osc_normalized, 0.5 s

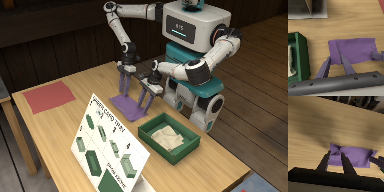R 382 -186 39, 28 11 -95, 1 99 12, 42. L 395 8 40, 34 -12 -93, -2 -99 12, 44. Base. Camera 1053 871 920, -50 -64 -59, -79 62 0

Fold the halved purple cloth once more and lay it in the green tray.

[-0.003, 0.028, 0.101, -0.041, -0.001, -0.011, 0.30, 0.282, -0.010, 0.106, 0.073, 0.317, -0.033, 0.32, 0.000, 0.000, 0.000]
